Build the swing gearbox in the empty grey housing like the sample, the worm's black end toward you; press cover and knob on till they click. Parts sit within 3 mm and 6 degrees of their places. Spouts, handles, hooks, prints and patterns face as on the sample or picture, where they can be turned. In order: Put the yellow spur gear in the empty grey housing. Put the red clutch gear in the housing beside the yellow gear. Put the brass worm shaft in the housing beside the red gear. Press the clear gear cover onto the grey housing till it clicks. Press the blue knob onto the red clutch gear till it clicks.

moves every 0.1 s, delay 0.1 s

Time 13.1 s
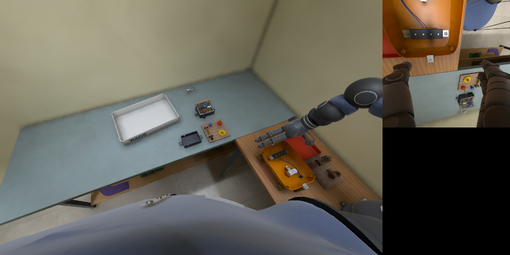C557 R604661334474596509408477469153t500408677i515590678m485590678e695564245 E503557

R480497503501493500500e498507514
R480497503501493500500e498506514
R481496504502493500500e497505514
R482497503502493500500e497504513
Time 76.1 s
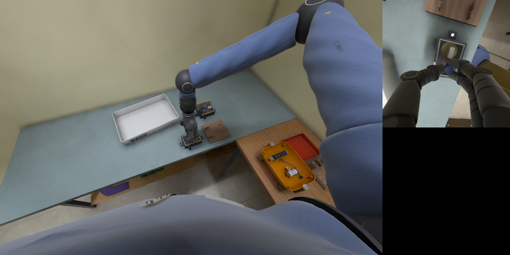C557 R497680354503600492550492414006t500486676i515514677m485516678e589544368 E503557

R499502499
R499504499
R499507499
R499510499
R499512499t500525487m500479491
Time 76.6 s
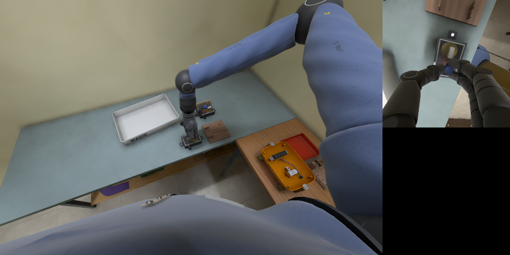C557 R497681354503600493550492414006t500487676i515514677m485516678e589544368 E503557

R499514499
R500514499
hold
R500510498500500500500
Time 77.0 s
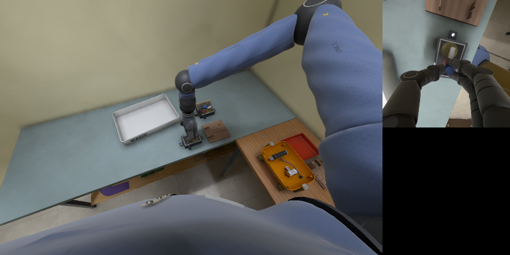C557 R497681355503600492550492414006t500488675i515515677m485517677e588545369 E503557

R500505498
R500502498
R500500498
hold
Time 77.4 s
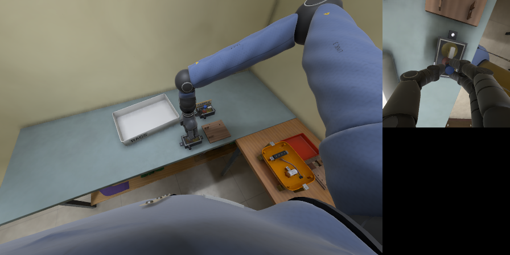C557 R497681354503600492550491414006t500488675i515515677m485517678e589544368 E503557

R499500499
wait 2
R499502499
R499505499
R500509499
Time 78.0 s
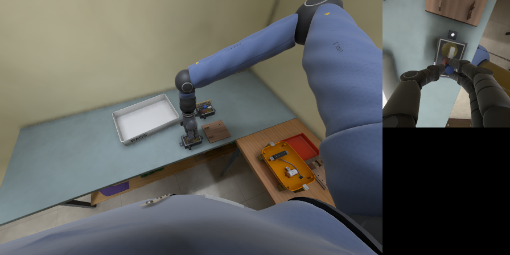C557 R497681354503600492550492414006t500487675i515515677m485517678e589544368 E503557

R500512499
R500515499
R500517498
R500517498
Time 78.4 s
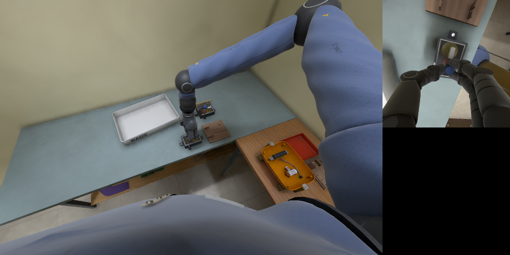C557 R497681355503600492550492414006t500488675i515515677m485517677e588545369 E503557

hold
R500512498
R500506498e503502500
R500502498
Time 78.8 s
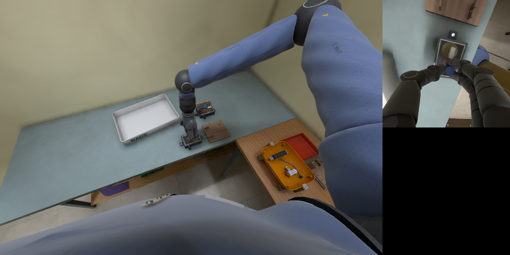C557 R497681355503600492550491414006t500488674i515516677m485517677e588545369 E503557

R500500498
R500499498
hold
hold
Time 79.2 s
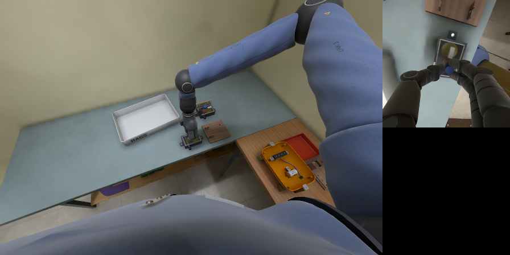C557 R497681354503600492550491414006t500487675i515515677m485517678e589544368 E503557

Rt500519491i500485494m500483494
Rt500507497i500495498m500494498
Rt500499500i500501500m500501500
Rt500498500i500502500m500502500
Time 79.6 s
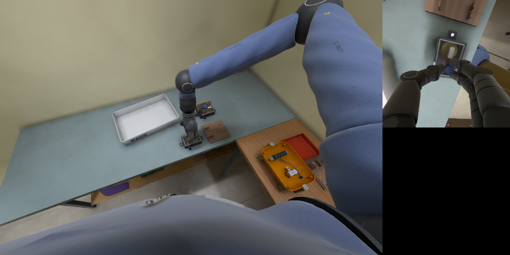C557 R497681353503600492550492414009t500486676i515516677m485518678e589544368 E503557

Rt500497500i500503500m500503500
Rt500496500i500504500m500504500
Rt500492501i500507501m500506500
Ri500508501m500506500
Ri500507501
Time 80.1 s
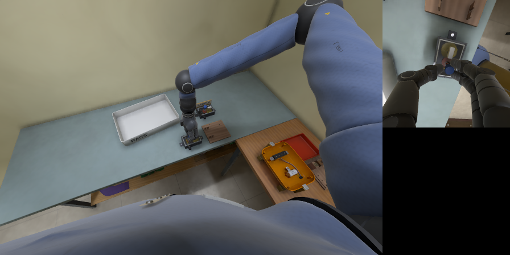C557 R497681353503600492550492414017t500481676i515519677m485522678e589544368 E503557

Ri500501500m500499500
Rt500499500i500498500
R499498499t500499500
R499497500
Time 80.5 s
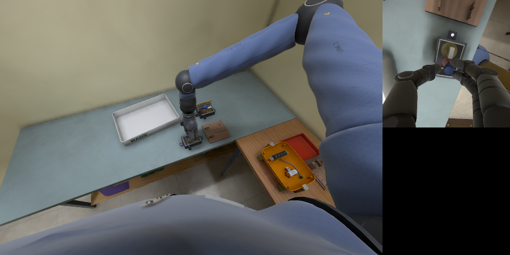C557 R497681353503600492550492414025t500477676i515524678m485524678e589544368 E503557

R499494500
R499490499
R500486496502500501500
R502484493504500502500
